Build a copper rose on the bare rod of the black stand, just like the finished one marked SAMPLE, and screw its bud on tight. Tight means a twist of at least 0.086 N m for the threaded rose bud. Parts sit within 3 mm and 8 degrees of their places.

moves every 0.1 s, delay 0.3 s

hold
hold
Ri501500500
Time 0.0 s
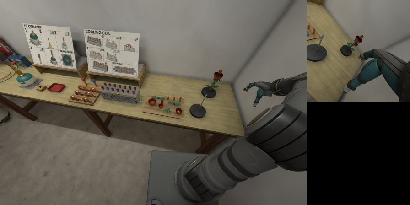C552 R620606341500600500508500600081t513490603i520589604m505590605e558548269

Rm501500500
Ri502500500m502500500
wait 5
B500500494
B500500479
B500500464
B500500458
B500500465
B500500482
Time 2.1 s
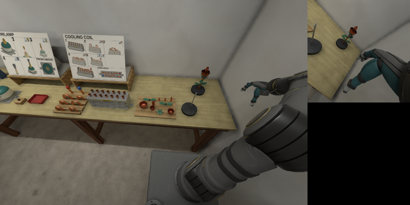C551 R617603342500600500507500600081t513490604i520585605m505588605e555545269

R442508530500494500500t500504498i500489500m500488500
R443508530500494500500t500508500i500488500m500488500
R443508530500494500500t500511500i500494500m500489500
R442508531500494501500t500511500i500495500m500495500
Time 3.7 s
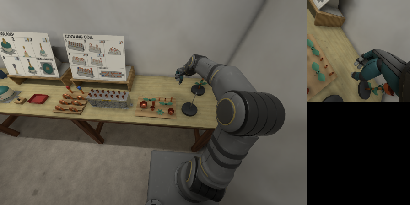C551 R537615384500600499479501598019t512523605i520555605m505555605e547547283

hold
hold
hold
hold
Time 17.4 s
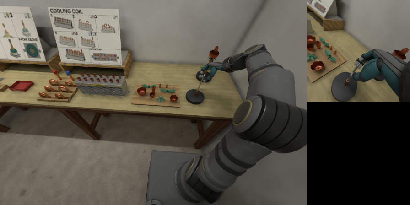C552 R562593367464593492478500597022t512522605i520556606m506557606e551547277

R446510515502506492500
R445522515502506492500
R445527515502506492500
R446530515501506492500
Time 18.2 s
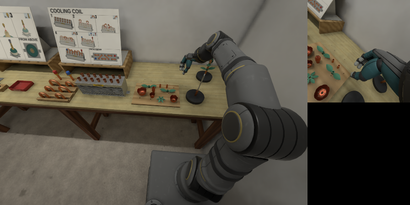C552 R536589374476597497488500599019t512524605i520555605m506556606e542545272

R446531515501506492500
R447530515501506492500
R448530515501506492500
R455527514501506493500
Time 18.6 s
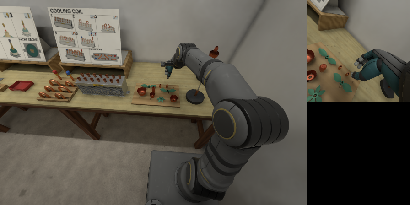C552 R515602380487599499496501600019t512524605i520555605m506556606e540546278

R463522511501505494500
R478513507
R490506503
hold
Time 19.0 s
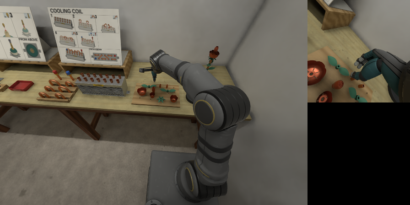C552 R499612385496600500503501600019t512524605i520555605m506556606e533551289

R501499500500500500500
R501499500
hold
R500501500
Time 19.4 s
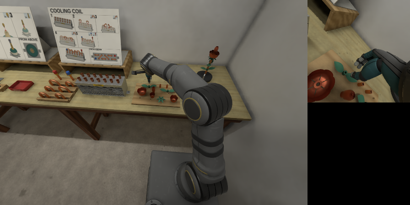C553 R491616387500600500506500600019t512524605i520555605m506556606e529554293

R500508500
R499516500
R498523499
R498526499500499501500
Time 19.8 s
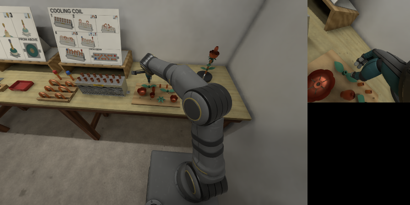C552 R491616387500600500506500600019t512524605i520555605m506556606e529554293

R499524499
R499519499
R500511500
hold
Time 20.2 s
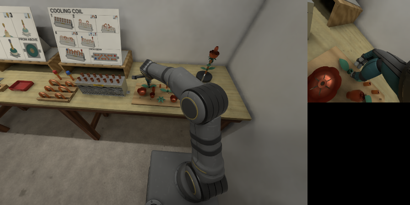C552 R490624387500600500506500600019t512524605i520555605m506556606e528555294

hold
Rt500504500i500497500m500497500
Rt500506500i500494500m500494500
Rt500506500
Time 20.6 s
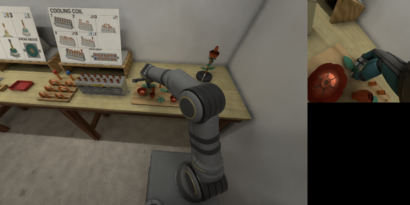C552 R490628387500600500505500600019t512524605i520555605m506556606e528555295

Rt500506500i500494500m500494500
Rt500503500i500494500m500494500
Rt500505498i500498499m499498499
Rt501509496i499497498m499497497
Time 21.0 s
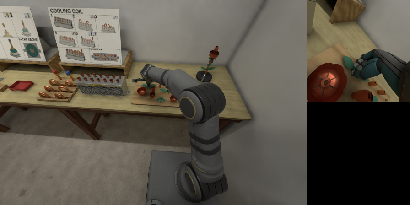C552 R490629387500600500505500600009t513529605i520550606m506551606e528555295

Rt501510496i499498498
Rt501510497i499496498m500496498
Rt501509498i499495499m500495499
hold
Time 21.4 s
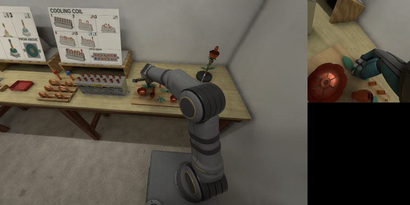C552 R490629387500600500505500600007t513530604i520549605m505550605e528555295

hold
hold
hold
R500492500
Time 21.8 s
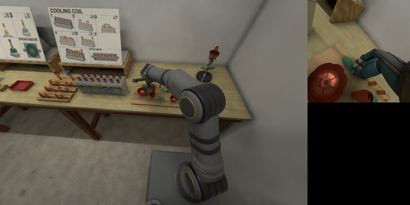C552 R490628387500600500505500600007t513530605i520549606m506549606e528555295

R501483500
R502469500
R505459499499501500500
R515453496499502500500
R528453493500504500500
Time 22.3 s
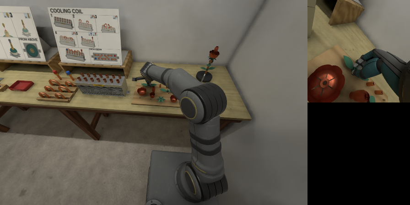C553 R490625387500600500505500600007t513530605i520549606m506549606e528555295

R541460489500505500500
R549467486500506500500
R553472485499507500500
R555473484499507500500
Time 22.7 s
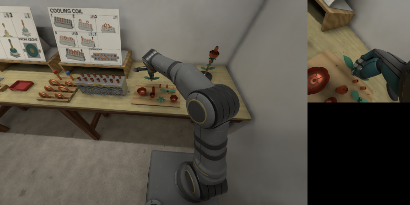C553 R496609385500600500508500600007t513530605i520549606m506549606e531552290

R555474485499507499500
R555474485500507499500
R555474485500507500500
R555474484500507500500
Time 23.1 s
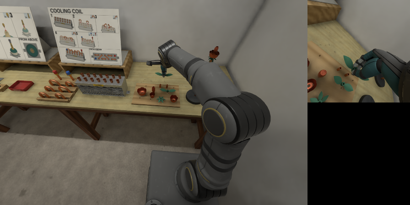C552 R515599380500600500516500599007t513530605i520549606m506549606e536547280

R555474485499507500500
R555475485499508499500
R555477485499508499500
R554481485500509500500
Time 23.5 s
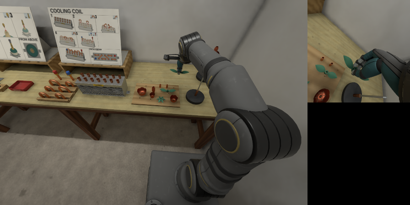C552 R534590374500600500525500597007t513530605i520549606m506549606e539544271

R549487487500509500500
R542493489500508500500
R527497493
R513499496499503500500
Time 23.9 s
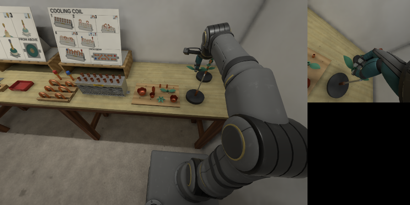C552 R551583369500600500533500594007t513530605i520549606m506549606e540544266

hold
R501500500500501499500
hold
R500500501
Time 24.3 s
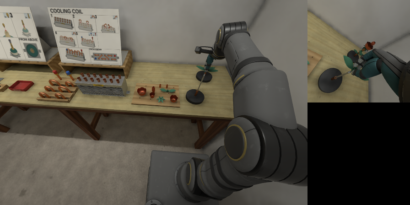C552 R562581366500600499540501592007t513530605i520549606m506549606e540544265

hold
R500501501
R500505500502501500500
R500509499503501499500
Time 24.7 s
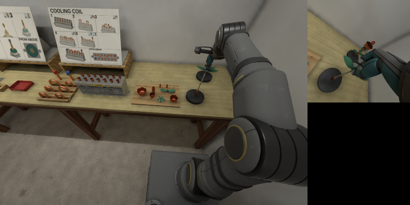C552 R562581366501600500540500592007t513530605i520549606m506549606e540544265

R500509499503501499500
R500507500
hold
R500503500
